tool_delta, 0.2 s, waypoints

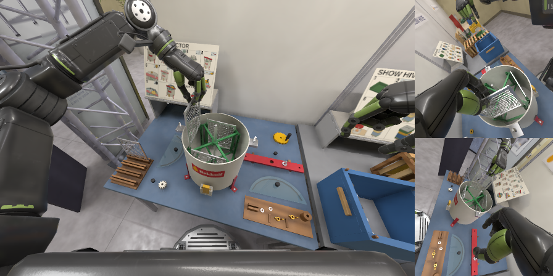R 304 205 167, 0 100 0, -76 0 64, 30, tips 15 16 124, 15 78 125, 6 44 74, -10 40 66, -21 39 59. L -48 258 370, 4 100 -6, -97 6 24, 0, tips 13 -39 124, 23 -53 125, 5 -53 125, -10 -43 56, -22 -42 51. Base. Camera 1396, 0 77 64, 100 0 0

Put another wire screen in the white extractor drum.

R500500500500500500501t500499500i500501500m500500500r500500499l500500500 L497500502500501502500t503481492i499508496m500510494r500501500l501500500 B500500500
